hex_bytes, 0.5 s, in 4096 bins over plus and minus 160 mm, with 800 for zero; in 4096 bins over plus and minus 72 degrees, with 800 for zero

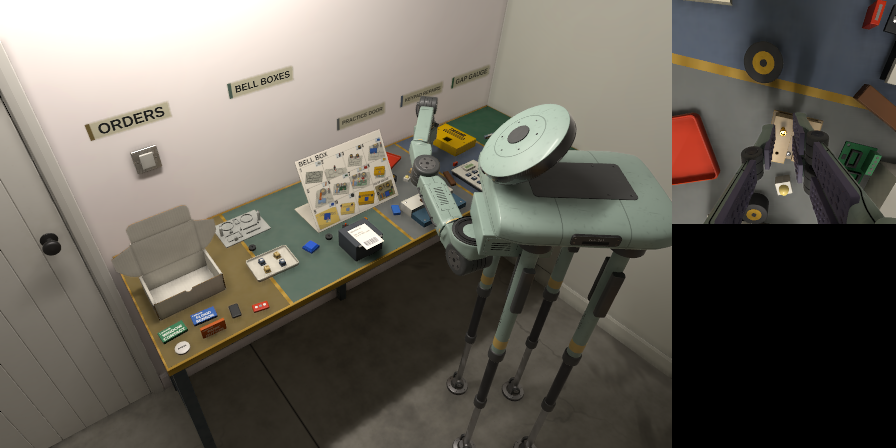R 349 1159 1781, 0 100 0, 74 -1 -67, 18. Base. Camera 1221, -1 65 76, 100 2 0

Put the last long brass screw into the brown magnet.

8027F585C800800800D95800800800
